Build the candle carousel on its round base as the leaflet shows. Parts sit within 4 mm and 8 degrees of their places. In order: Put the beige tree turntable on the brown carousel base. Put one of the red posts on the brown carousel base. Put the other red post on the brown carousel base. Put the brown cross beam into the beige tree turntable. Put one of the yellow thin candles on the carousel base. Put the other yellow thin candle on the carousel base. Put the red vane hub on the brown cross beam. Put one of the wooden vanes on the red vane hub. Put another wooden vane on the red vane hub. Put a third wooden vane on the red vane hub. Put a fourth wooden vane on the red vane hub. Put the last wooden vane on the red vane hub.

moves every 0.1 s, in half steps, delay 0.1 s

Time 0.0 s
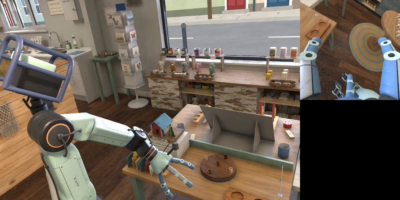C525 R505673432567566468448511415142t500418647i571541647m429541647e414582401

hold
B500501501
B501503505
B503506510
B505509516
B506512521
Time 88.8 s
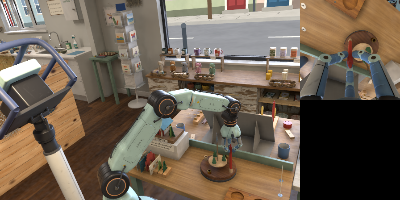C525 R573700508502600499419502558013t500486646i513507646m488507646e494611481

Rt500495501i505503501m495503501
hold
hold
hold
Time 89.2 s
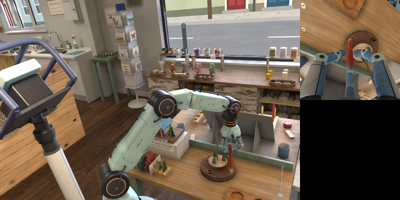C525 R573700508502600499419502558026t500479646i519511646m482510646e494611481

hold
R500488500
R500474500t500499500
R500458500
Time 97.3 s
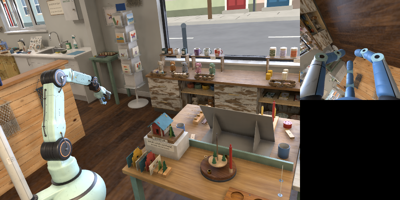C525 R388680677515581556407531480029t500478647i519511646m480511647e353594564

B550473468
B551472467
B552471466
B554470464
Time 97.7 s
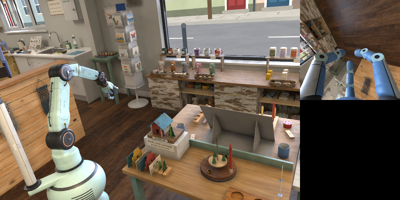C525 R401680697520581554406531489029t500478647i519511646m480511647e354594588

B557469463
B558468462
B559467461
B561466460
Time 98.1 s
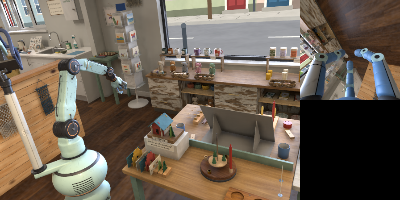C525 R417681718527581552405531500029t500478647i519511646m480511647e359594614

B563465459
B563465459
B564464458
B564464458
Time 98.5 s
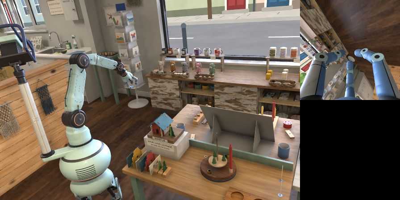C525 R439680738533581548406531512029t500478647i519511646m480511647e367594643

B565463458
B566463457
B566463456
B567463456
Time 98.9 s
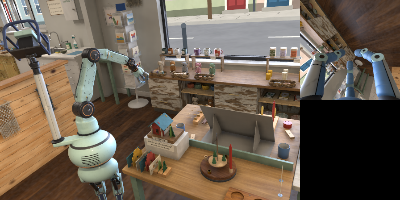C525 R463681757539581543408531524029t500478647i519511646m480511647e380594671

B567462457
B566463457
B565463457
B565463457
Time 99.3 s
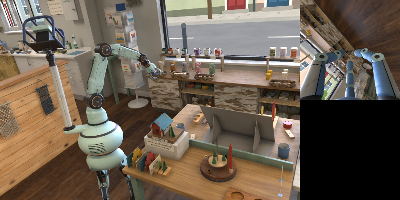C525 R491681772544581538412531536029t500478647i519511646m480511647e397594699

B565463457
B564464458
B564465459
B562466460
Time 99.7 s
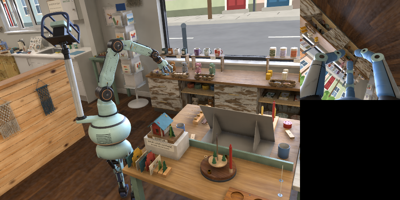C525 R519681783549581532417531547029t500478647i519511646m480511647e417594723

B561466460
B560466461
B558468462
B557468462
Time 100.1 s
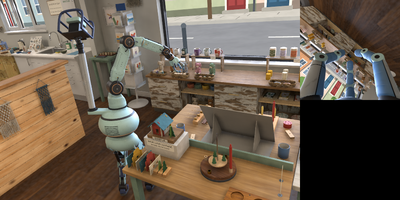C525 R547680791552581526424531557029t500478647i519511646m480511647e438594743

B554470464
B553471466
B551472467
B549473468
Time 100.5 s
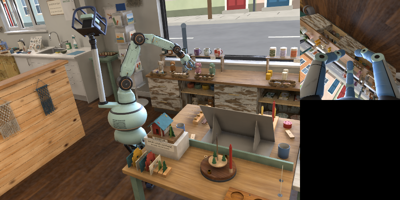C525 R572680794555581520430531565029t500478647i519511646m480511647e459594759

B546475470
B545476471
B542477472
B540478474
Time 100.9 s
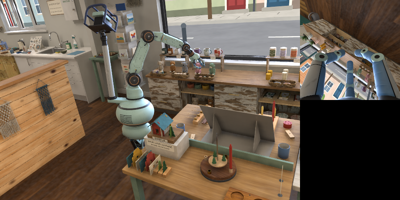C525 R594680795556581515437531571029t500478647i519511646m480511647e478594770

B537480476
B535482478
B531483480
B528485482
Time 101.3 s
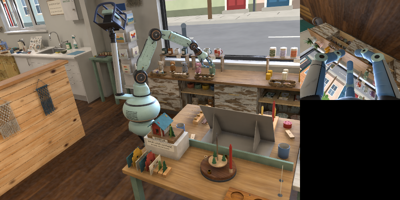C525 R611681795557581511442531575029t500478647i519511646m480511647e495594778

B525487483
B523488485
B520489487
B517491489
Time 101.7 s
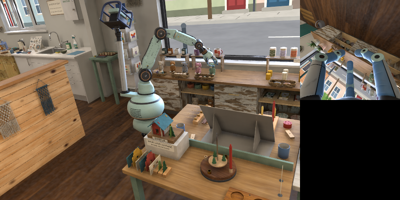C525 R622680793558581508446531578029t500478647i519511646m480511647e506594783

B513493492
B510495494
B507497495
B504498497
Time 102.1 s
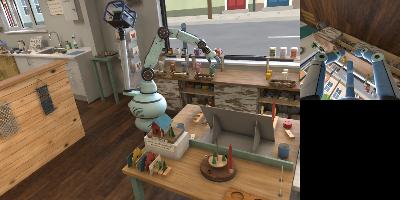C525 R628681792558581506447531579029t500478647i519511646m480511647e512594785

hold
hold
hold
hold
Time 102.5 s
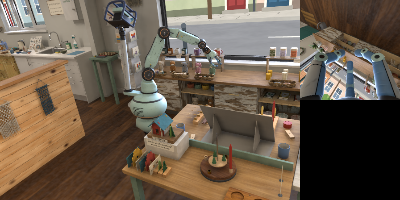C525 R628681792558581506448531579029t500478647i519511646m480511647e513594786

hold
hold
hold
B501500499
B504499495
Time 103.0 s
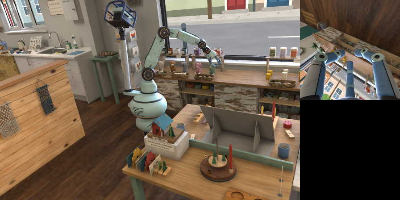C525 R628681792558581506448531579029t500478647i519511646m480511647e513594786

B510497489
B516496482
B521495476
B527493471
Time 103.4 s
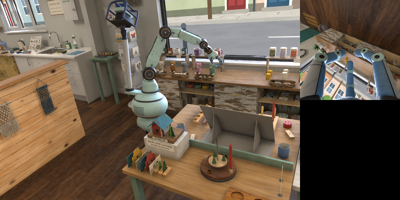C525 R633680789558581504451531582029t500478647i519511646m480511647e517594787

B532491465
B537490459
B540489454
B545487449
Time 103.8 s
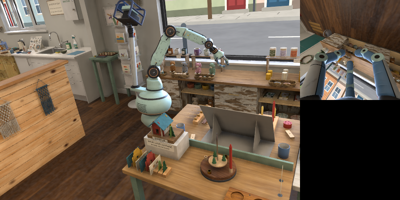C525 R645681781558581497460531587029t500478647i519511646m480511647e528594791

B549485444
B553484440
B556483436
B560482431
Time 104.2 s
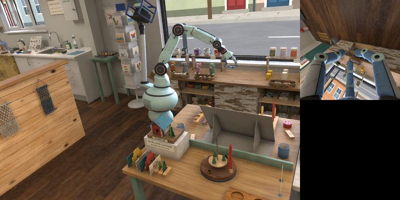C525 R660680764557581487476531592029t500478647i519511646m480511647e547594795

B562481429
B565480426
B567479424
B568479423
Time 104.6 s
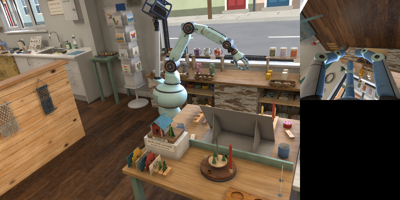C525 R676680740553581475497531595029t500478647i519511646m480511647e571594795

B569479422
B570478420
B570477419
B570477419
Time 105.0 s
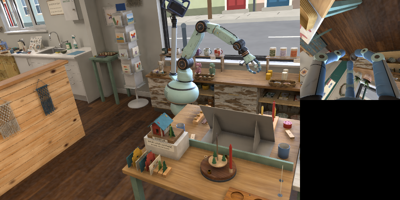C525 R686680711545581463520531593029t500478647i519511646m480511647e598594790

B569478421
B568479423
B566480425
B565480426
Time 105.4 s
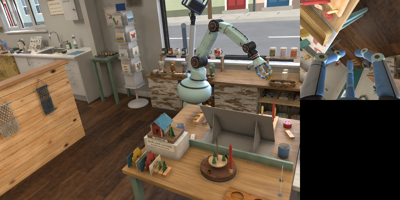C525 R690680680535581454541531586029t500478647i519511646m480511647e623594777

B563481428
B560482432
B558482434
B554484438
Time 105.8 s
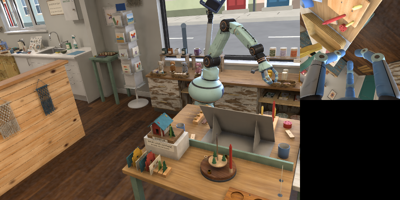C525 R687680652524581447559531575029t500478647i519511646m480511647e642594761

B550485443
B546487448
B542488452
B538490457
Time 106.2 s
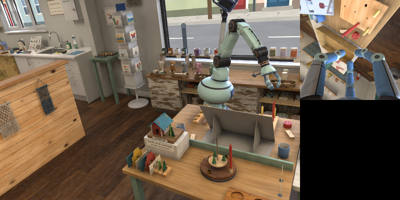C525 R681681633516581444569531565029t500478647i519511646m480511647e655594746

B533491462
B528493468
B523494474
B517496481
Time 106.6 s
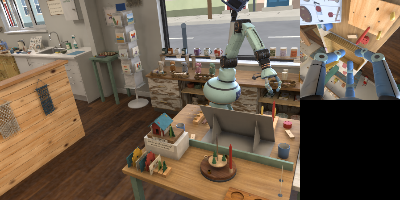C525 R673681618509581443577531556029t500478647i519511646m480511647e662594734

B512497487
B506498494
hold
hold
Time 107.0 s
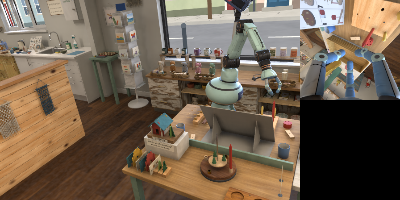C525 R671681615507581442579531553029t500478647i519511646m480511647e664594730

hold
hold
hold
hold
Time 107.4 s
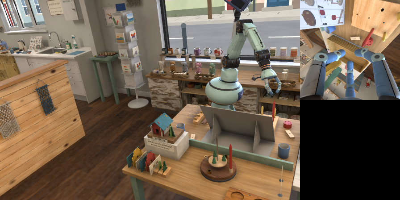C525 R671680615507581442579531553029t500478647i519511646m480511647e664594730

hold
R503504501509500500500
R506510499521500502500
R509516496532500503500
R511518495542500506500
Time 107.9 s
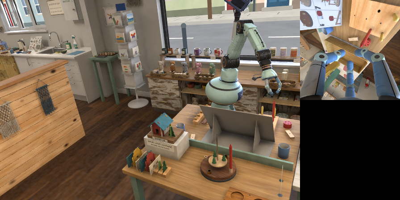C525 R672682615506585448579528555029t500478647i519511646m480511647e664596727

R509518496549498507500
R510518498549498507500
R510520498544500505500
R508520499538500503500
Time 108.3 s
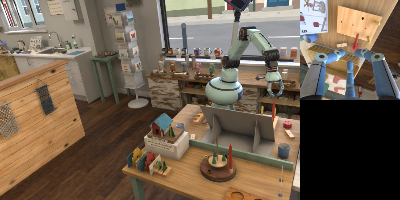C525 R674686615502598480577511562029t500478647i519511646m480511647e665607712

R504522500525500502500
R502522499
hold
R501502502500500500500
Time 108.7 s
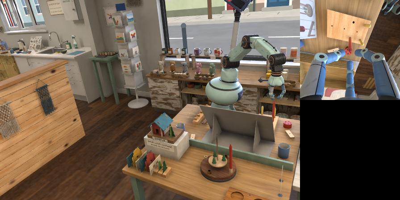C525 R675691615500600499578501563029t500478647i519511646m480511647e666618702

hold
hold
R499510498
R498522501
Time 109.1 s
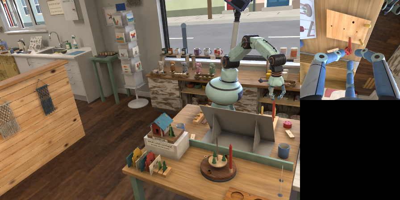C525 R675691616500600499578501563029t500478647i519511646m480511647e666618702

R498532501
R500538500
R499542498
R500540500
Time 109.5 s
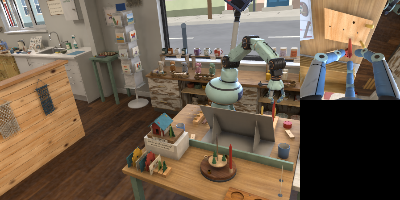C525 R675698616500600499578501563029t500478647i519511646m480511647e666620701

R500532500
R500522500
hold
hold
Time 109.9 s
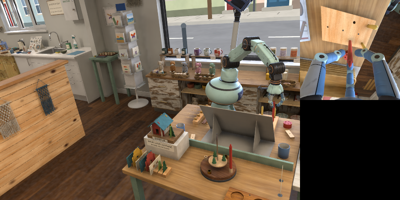C525 R675705615500600499578501563029t500478647i519511646m480511647e666621700

R500500500
Rt500511500i491495500m509494500
Rt500505498i495497498m505497498
Rt500504500i497498500m503498500
Rt500504500i496498500m504498500
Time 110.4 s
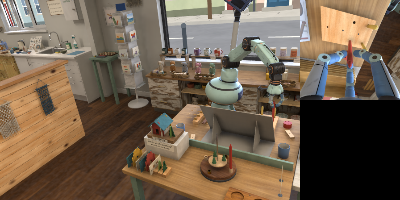C525 R675705615500600499578501563016t500484646i514508646m485508646e666621700

Rt500503501i498499501m503499501
Rt500503500i496498500m504498500
Rt500505497i493496496m507496496
Rt500511494i486492491m514492491
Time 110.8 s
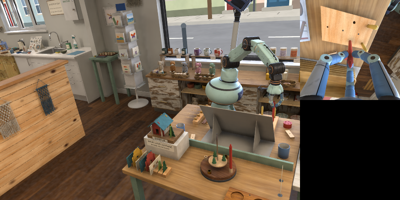C525 R675705615500600499578501563012t500487647i512507647m488507647e666621700

Rt500513493i483490489m517490489
Ri484491490
Rt500514493i483490489m517490489
Rt500514492m518490488
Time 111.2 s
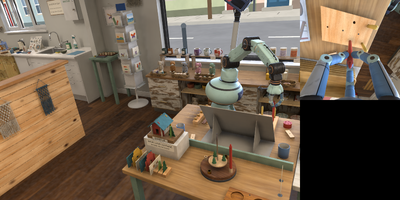C525 R675705615500600499578501563008t500489646i510506645m489506646e666621700

hold
R500494500
R500482500
R500472500
R500468500
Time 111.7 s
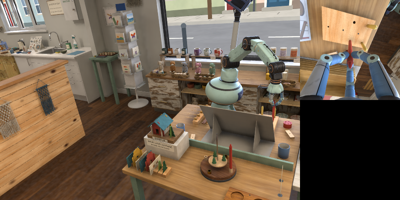C525 R675703615500600498578501563008t500489645i510506645m489506646e666621700

R497462503
R492454508500502500500
R480444520500508500500
R464438538502512499500
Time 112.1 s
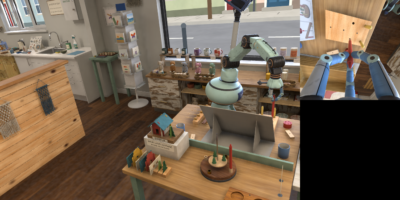C525 R674693617500600498578501562008t500489645i510506645m489506646e666618702

R448440556502516499500
R434446569500520500500
R428454576501522502500
R426460579503524501500
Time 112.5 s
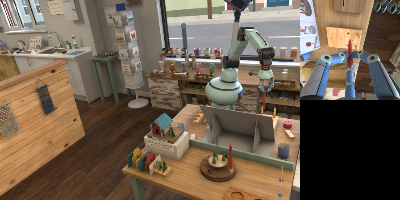C525 R661681629500600498586501551008t500489645i510506645m489506646e661605714

R427466576503524501500
R424468580503526501500
R424472580503526501500
R424474580500524500500
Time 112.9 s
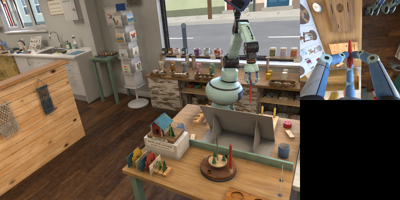C525 R645674647500600498594500534008t500489645i510506645m489506646e657594729

R424476580500522500500
R424478580503520501500
R431480572503518501500
R442484561503514501500
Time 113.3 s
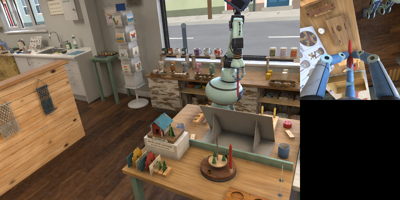C525 R630669662500600498598500520008t500489645i510506645m489506646e654587744

R455488546503508501500
R469492529501504502500
R483496516501502502500
hold
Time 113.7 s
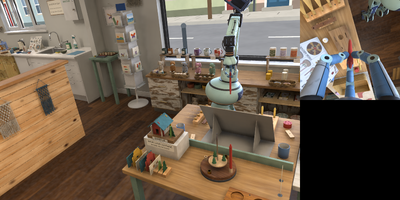C525 R619666673500600498599500512008t500489645i510506645m489506646e654585751

R498500501
hold
hold
B499500501
Rt500513493i482489488 B495501505
